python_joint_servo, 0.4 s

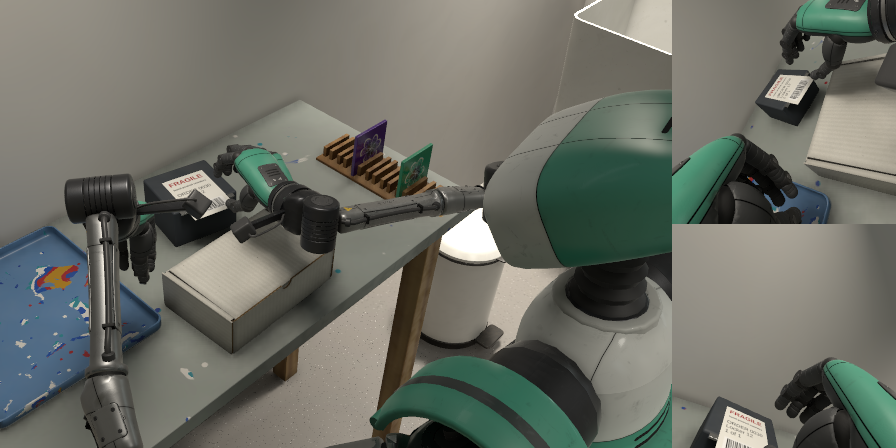R joints 73 25 -75 101 -11 -84 90, 645 -43 997, 69 -5 -72, 69 -26 68, 35, tips 15 22 124, 21 72 126, 4 73 126, -12 73 122, -27 75 109. L joints 73 43 -46 91 75 -80 -4, 584 163 998, -5 -1 -100, -74 67 3, 8, tips 15 -35 124, 21 -58 126, 4 -58 125, -13 -58 122, -28 -60 109. Torso joints 229. Base. Camera -78 606 1732, 47 -61 -63, -74 -66 8
right.servo_j([1.270, 0.442, -1.311, 1.762, -0.200, -1.473, 1.571])
right.gripper.move(0.035)
right.move_thumb(0.015, 0.022, 0.124)
right.move_index(0.021, 0.072, 0.126)
right.move_middle(0.004, 0.073, 0.126)
right.move_ring(-0.012, 0.073, 0.122)
right.move_little(-0.027, 0.075, 0.109)
left.servo_j([1.277, 0.744, -0.812, 1.582, 1.317, -1.393, -0.076])
left.gripper.move(0.008)
left.move_thumb(0.015, -0.035, 0.124)
left.move_index(0.021, -0.058, 0.126)
left.move_middle(0.004, -0.058, 0.125)
left.move_ring(-0.013, -0.058, 0.122)
left.move_little(-0.028, -0.060, 0.109)
torso.move(0.229)
base.move(0.000, 0.000, 0.000)

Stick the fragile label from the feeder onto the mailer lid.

right.servo_j([1.292, 0.425, -1.396, 1.669, -0.233, -1.406, 1.525])
right.gripper.move(0.037)
right.move_thumb(0.015, 0.021, 0.124)
right.move_index(0.021, 0.073, 0.126)
right.move_little(-0.028, 0.075, 0.109)
left.servo_j([1.303, 0.776, -0.822, 1.588, 1.322, -1.441, -0.212])
left.gripper.move(0.006)
left.move_thumb(0.015, -0.036, 0.125)
left.move_index(0.021, -0.057, 0.126)
left.move_middle(0.004, -0.057, 0.125)
